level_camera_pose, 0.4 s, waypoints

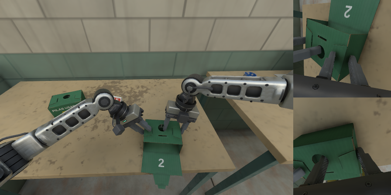R 112 415 280, -18 97 -15, 98 17 -12, 61. L -7 411 274, 64 77 -4, -76 64 6, 29. Base. Camera 490, 0 65 76, 100 0 0
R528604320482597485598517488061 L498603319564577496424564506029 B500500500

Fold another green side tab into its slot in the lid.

R528604320480597485598518488051 L498602319566575495425566506029
